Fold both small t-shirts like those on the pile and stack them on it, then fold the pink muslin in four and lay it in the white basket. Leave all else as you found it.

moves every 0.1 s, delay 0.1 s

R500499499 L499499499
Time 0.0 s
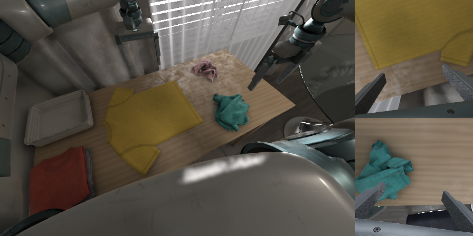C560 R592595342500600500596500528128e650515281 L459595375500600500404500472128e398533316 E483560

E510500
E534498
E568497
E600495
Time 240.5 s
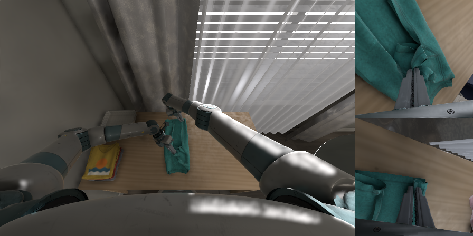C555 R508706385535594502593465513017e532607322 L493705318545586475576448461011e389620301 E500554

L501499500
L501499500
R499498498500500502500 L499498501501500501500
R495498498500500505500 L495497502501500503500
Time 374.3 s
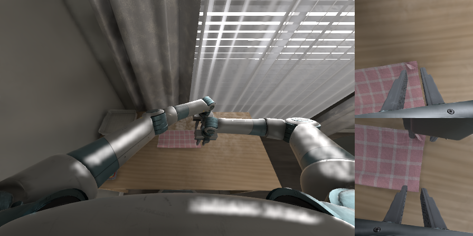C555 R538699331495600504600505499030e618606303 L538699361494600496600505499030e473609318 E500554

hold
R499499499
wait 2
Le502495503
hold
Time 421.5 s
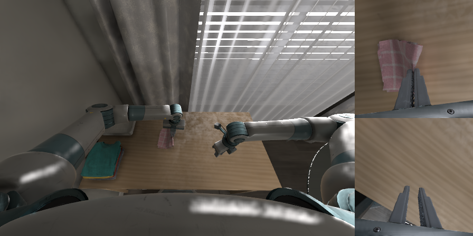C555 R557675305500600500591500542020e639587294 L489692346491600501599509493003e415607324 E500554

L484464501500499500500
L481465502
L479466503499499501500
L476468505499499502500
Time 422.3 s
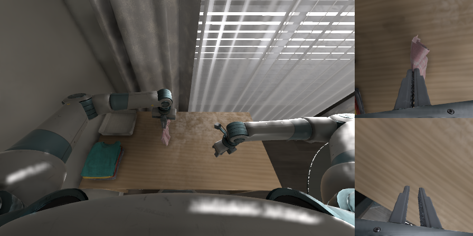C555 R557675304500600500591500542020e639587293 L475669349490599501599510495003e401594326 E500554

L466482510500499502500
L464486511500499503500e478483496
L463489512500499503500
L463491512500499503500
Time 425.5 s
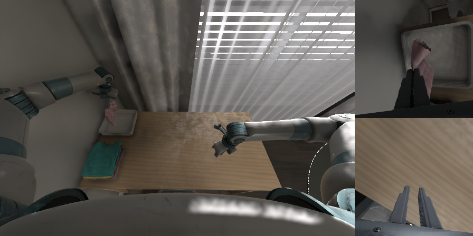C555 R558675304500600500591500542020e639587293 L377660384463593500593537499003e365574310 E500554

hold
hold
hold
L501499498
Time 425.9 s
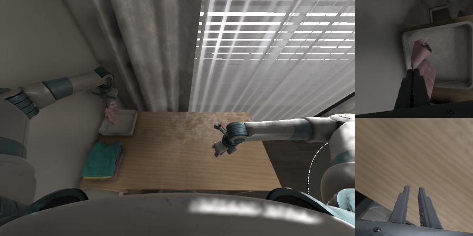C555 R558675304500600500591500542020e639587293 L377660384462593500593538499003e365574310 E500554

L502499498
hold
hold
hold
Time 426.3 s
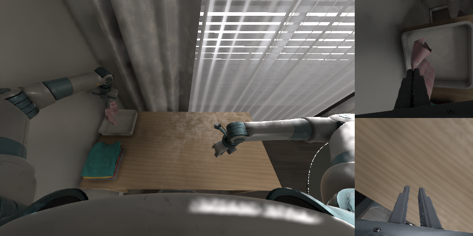C555 R558675304500600500591500542020e639587293 L377660384462593500593538499003e365574310 E500554

hold
L505497499
L512496498500500499500
L521494498
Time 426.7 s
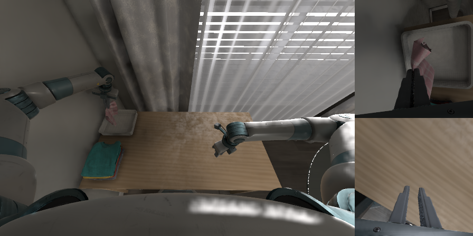C555 R558675304500600500591500542020e639587293 L378659383463593500593537499003e365574310 E500554

L527493497500500498500
L531493498
L532494498500500498500
L532495498500500498500
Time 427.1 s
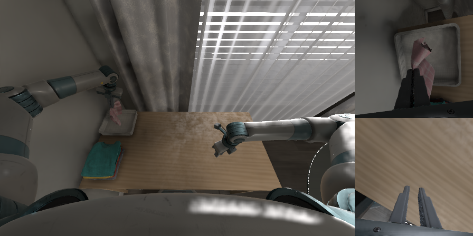C555 R558675304500600500591500542020e639587293 L388657383465594500594535499003e367574312 E500554

L532497498500500498500
L533499499500500498500
L533500499500500498500
L533500499500500498500e516501513
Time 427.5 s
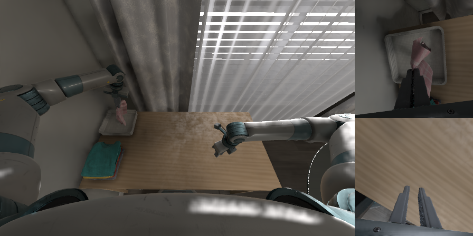C555 R558675304500600500591500542020e639587293 L398657383467594500594533499003e370574315 E500554

L532502498500500498500
L529507499500500498500
L525513499500500497500
L517521499500500497500
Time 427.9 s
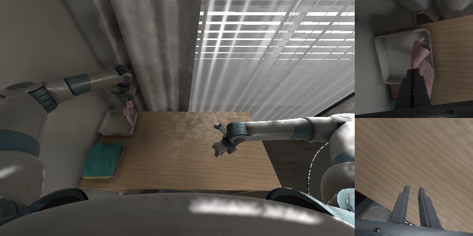C555 R558675304500600500591500542020e639587293 L409658383469595500595531499003e375575319 E500554

L510526499500500497500
L499525499
L488521499501500498500
L479514499
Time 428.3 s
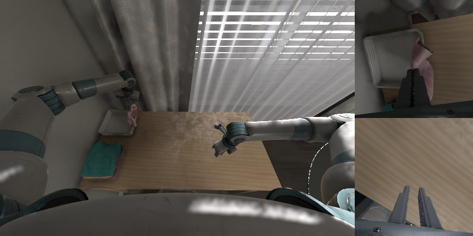C555 R558675304500600500591500542020e639587293 L411668383472596500596528499003e378580319 E500554

L472510498
L470507499
L469508499500500501500
L469510499
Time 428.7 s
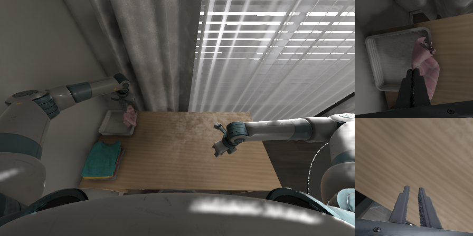C555 R558675304500600500591500542020e639587293 L403671383473596501596527499003e374581316 E500554

L470512499500500502500
L471513499500500502500
L472513499501500503500
L476511499
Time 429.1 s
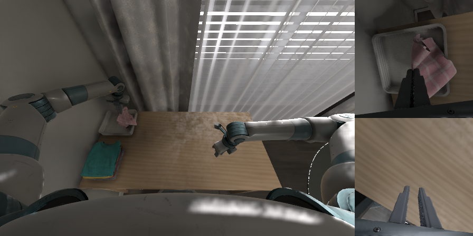C555 R558675304500600500591500542020e639587293 L392676383471596500596529499003e371582313 E500554

L482509499
L490505498
hold
hold
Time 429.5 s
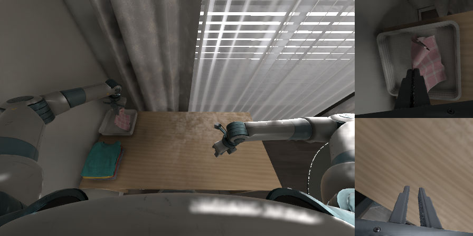C555 R558675304500600500591500542020e639587293 L386679383469595501595531500003e370583311 E500554

hold
hold
hold
hold
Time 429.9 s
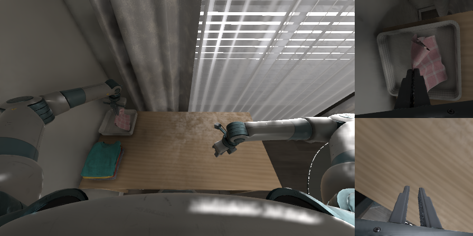C555 R558675304500600500591500542020e639587293 L386679383469595501595531500003e370583311 E500554

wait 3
L499499499
L497501499
L493504499499500500500
L488508499
L485510499
L482512499
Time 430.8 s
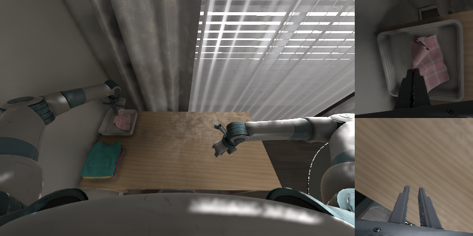C555 R558675304500600500591500542020e639587293 L383681383470595500595530499003e370584311 E500554

L482513499
L482513499
L482513499
L482513499
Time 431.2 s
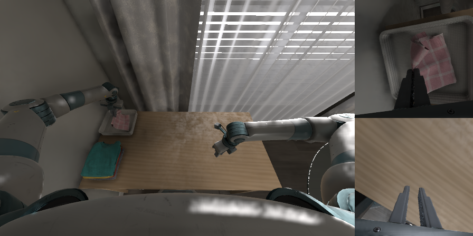C555 R558675304500600500591500542020e639587293 L377686383470595500595530499003e370587310 E500554

L483514499
L484515498500500499500
L484515498500500498500
L484515499
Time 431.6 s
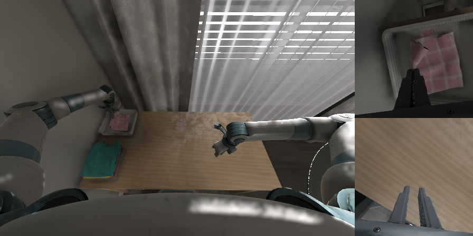C555 R558675304500600500591500542020e639587293 L372690383470595500595530499003e370588309 E500554

L485515499501500498500
L486516498501500497500
L486516498500500497500
L486517498500500496500
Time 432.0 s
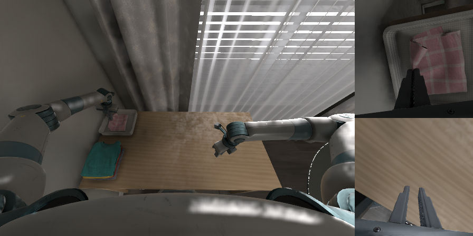C555 R558675304500600500591500542020e639587293 L366696383473596500596527499003e371591308 E500554

L488517498500500496500
L490515498501500497500
L493510499501500497500
L496506498
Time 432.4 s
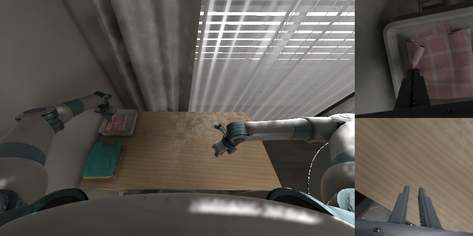C555 R558675304500600500591500542020e639587293 L362703383477597499597523499003e373595308 E500554

hold
hold
hold
L503494499500500501500
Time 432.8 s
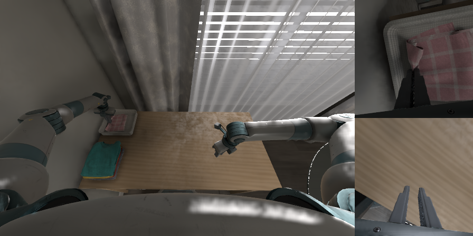C555 R558675304500600500591500542020e639587293 L361704382479598500598521499003e373596308 E500554

L507489499500500502500
L511482500500501503500
L515478499500501504500
L517475499500500504500
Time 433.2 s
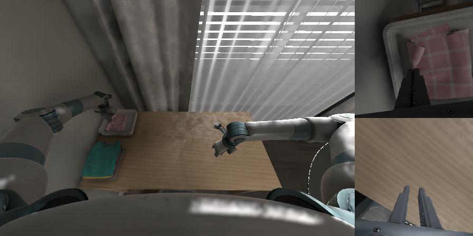C555 R558675304500600500591500542020e639587293 L363701383477597500597523499003e372594308 E500554

L518474500500500504500
L519475500500500504500
L519476499500500505500
L520476499500500505500
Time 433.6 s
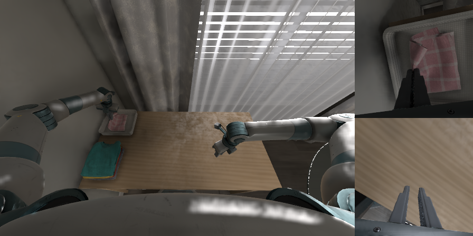C555 R558675304500600500591500542020e639587293 L369692383472596501596528499003e369590308 E500554

L521476499500500505500
L521476500499500504500e506488510
L519476499499500504500
L516474499499500505500
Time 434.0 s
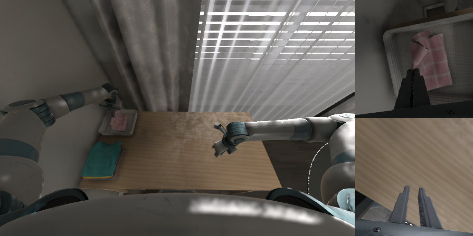C555 R558675304500600500591500542020e639587293 L377683383466594500594534498003e370585311 E500554

L513472499500500505500
L511470499500500505500
L509469499500499504500
L507468499500499504500
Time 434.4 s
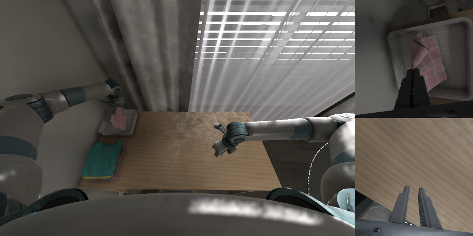C555 R558675304500600500591500542020e639587293 L381675383461592501592539498003e370582312 E500554

L505469499500500504500
L503474499
L501479499500500503500
L500487499
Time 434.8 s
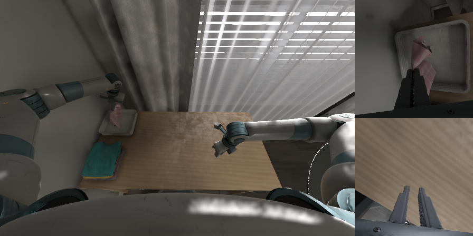C555 R558675304500600500591500542020e639587293 L383664383457590501590543499003e369576313 E500554

hold
hold
hold
hold
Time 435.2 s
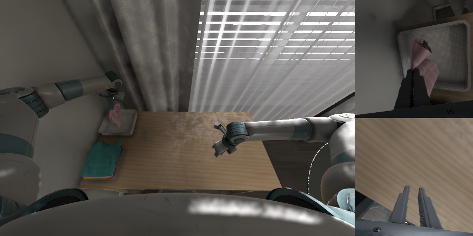C555 R558675304500600500591500542020e639587293 L383663383456590500590544499003e369576313 E500554

hold
hold
hold
hold
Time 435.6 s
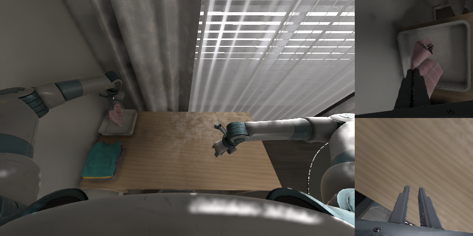C555 R558675304500600500591500542020e639587293 L383663383456590500590544499003e369576313 E500554

hold
hold
hold
hold
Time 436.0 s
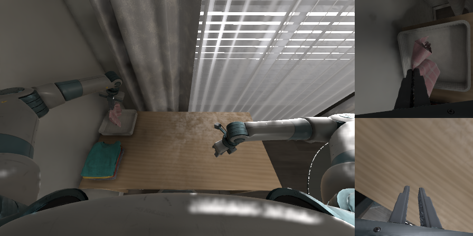C555 R558675304500600500591500542020e639587293 L383663383456590500590544499003e369576313 E500554

hold
hold
hold
hold
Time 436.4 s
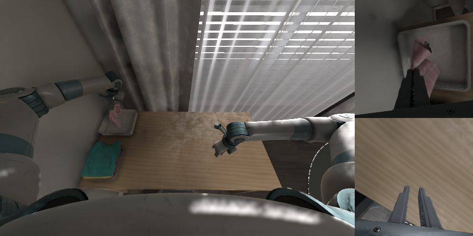C555 R558675304500600500591500542020e639587293 L383663383456590500590544499003e369576313 E500554

hold
hold
hold
hold
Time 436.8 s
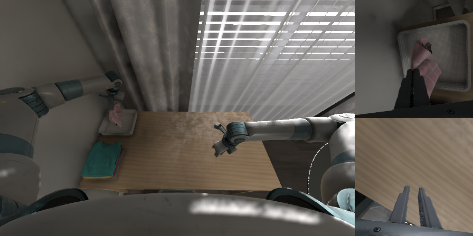C555 R558675304500600500591500542020e639587293 L383663383456590500590544499003e369576313 E500554

hold
hold
hold
hold
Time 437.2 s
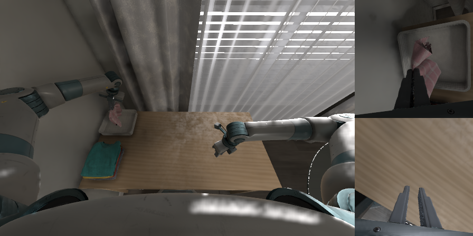C555 R558675304500600500591500542020e639587293 L383663383456590500590544499003e369576313 E500554

L500499498498504500500
L500499498496508500500
L500499499493513500500
L500498499492517500500
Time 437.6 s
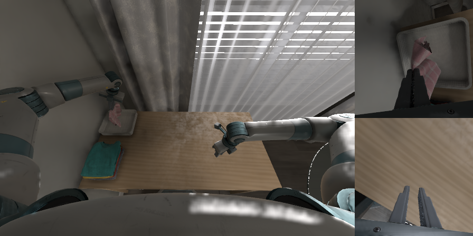C555 R558675304500600500591500542020e639587293 L383663383456590500590544492003e369576313 E500554

L500498499491519500500
L500498498490520500500
L500499499490520500500
L500499499490521500500
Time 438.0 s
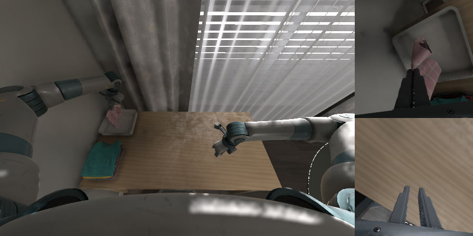C555 R558675304500600500591500542020e639587293 L382663383456590500585542468003e369574314 E500554

L499499499490521501500
L499498499490521501500
L499499499490520501500
L499499499490520500500
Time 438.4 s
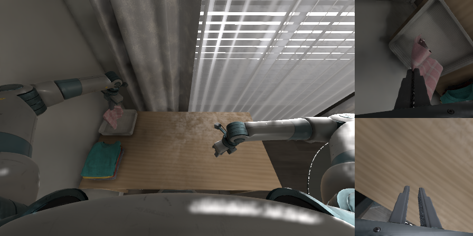C555 R558675304500600500591500542020e639587293 L382663383455589500571536440003e369573314 E500554

L499499498489520500500
L499498498489521500500
L499498499490521500500
L499498499490521500500
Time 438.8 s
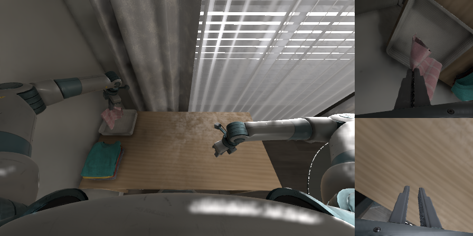C555 R558675304500600500591500542020e639587293 L382663383455589500554527420003e370572315 E500554

L499499499490520501500
L498499498489520501500
L498499499489520502500
L498499499489520502500
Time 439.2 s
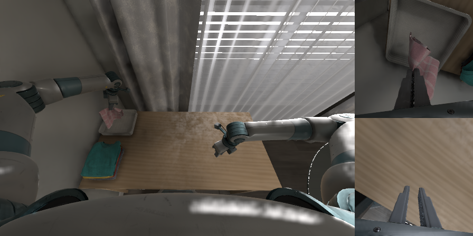C555 R558675304500600500591500542020e639587293 L381663383454589500535518408003e370571315 E500554

L497499499489520502500e506495506
L497499499489520501500
L496499499489520501500
L496499499489520501500
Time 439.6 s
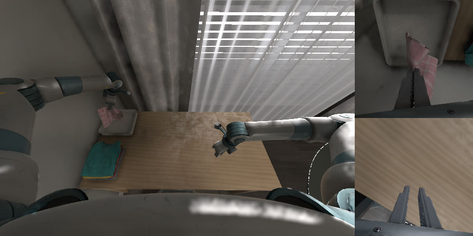C555 R558675304500600500591500542020e639587293 L380663383452588499511505401003e371569316 E500554

L496499499489520501500
L496499499489520501500
L496499499489520502500
L495500499489520502500
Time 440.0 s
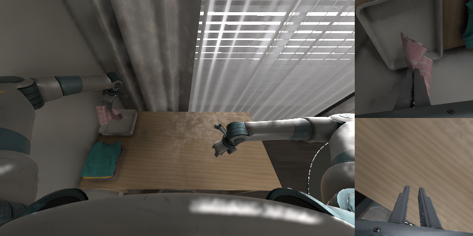C555 R558675304500600500591500542020e639587293 L379663383451587499486492401003e371568317 E500554

L495500499489520502500
L495500499489520501500
L495499498489519502500
L494499498488519502500
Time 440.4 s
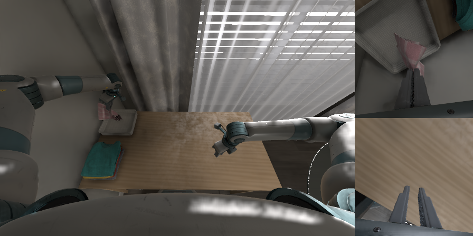C555 R558675304500600500591500542020e639587293 L377663383449586500463478410003e371567317 E500554

L495499499488519502500
L494500499487519502500
L494500499487519503500
L494500499487519503500
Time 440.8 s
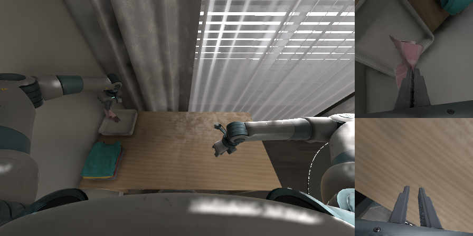C555 R558675304500600500591500542020e639587293 L374664383446584499443463427003e372566318 E500554

L494500499487519503500
L493500498487519502500
L492500498488519502500
L492501499488519502500
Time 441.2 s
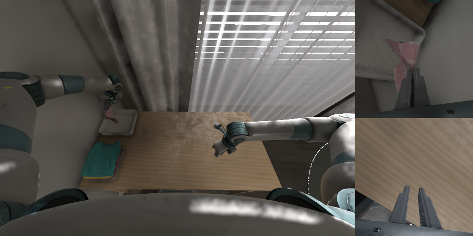C555 R558675304500600500591500542020e639587293 L373664383444583499431452446003e373566319 E500554

L492501499487519503500
L492501499487518503500
L492501499487518503500
L492501499488518502500
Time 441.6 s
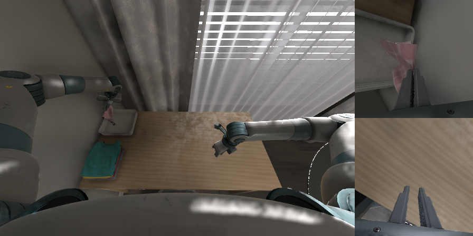C555 R558675304500600500591500542020e639587293 L369665383440580499423442474003e374565320 E500554

L493500499490516502500
L494500499492512502500
L497499499495507501500
hold
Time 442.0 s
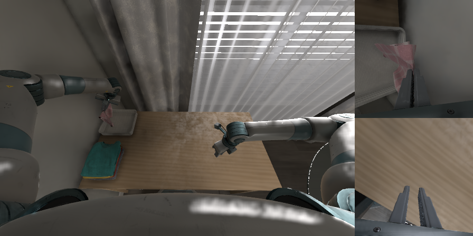C555 R558675304500600500591500542020e639587293 L367665383439579500421439492003e374565320 E500554

hold
L500499499
hold
hold
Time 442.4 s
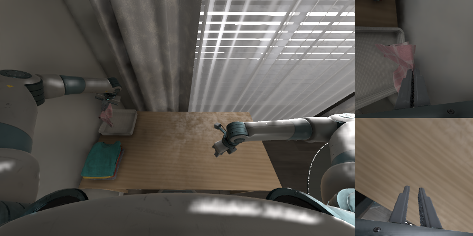C555 R558675304500600500591500542020e639587293 L367665383439579500421439494003e374565320 E500554

hold
hold
hold
hold
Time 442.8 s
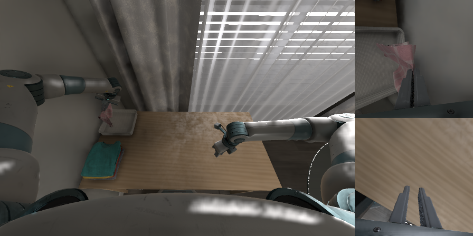C555 R558675304500600500591500542020e639587293 L367665383439579500421439493003e374565320 E500554

hold
hold
L501498499500501500500
L505495499500501499500
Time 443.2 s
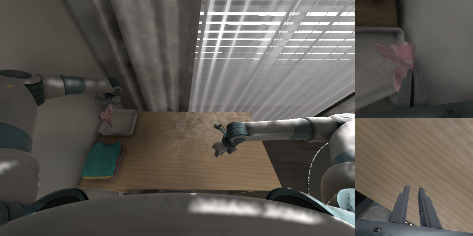C555 R558675304500600500591500542020e639587293 L367665383439579500421439493003e374565320 E500554

L511492499499502497500
L520487499499502495500
L527485498498503493500
L532484498498503492500
